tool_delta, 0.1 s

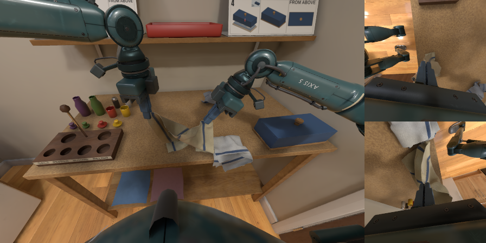R 89 274 321, -48 88 2, -4 0 -100, 2. L -105 227 292, 3 100 1, 18 -1 98, 2. Base. Head -6 41. Camera 477, 0 66 75, 100 0 0

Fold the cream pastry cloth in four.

R505495496495500489498 L492479495500498491498 B500500500 E501500
